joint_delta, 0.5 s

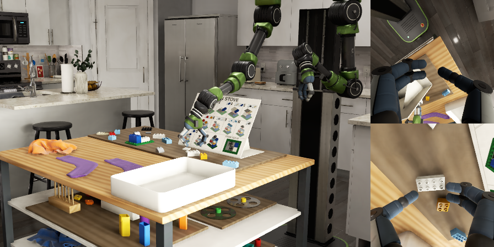R joints -4 34 42 151 44 47, 705 -217 927, 0 0 -100, -88 47 0, 49, tips 0 -34 131, 12 32 131, -12 33 132. L joints -26 -14 142 138 110 55, 342 169 1146, 0 0 -100, 64 76 0, 20, tips 0 19 129, 12 -18 131, -12 -18 131. Torso joints 821. Base. Camera 2272 1160 1410, -73 -66 -18, -67 74 0

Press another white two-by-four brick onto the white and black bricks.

R502534396459438554501t500500500i500500500m500500500 L500500500500500500501t500500500i500500500m500500500 B500500500
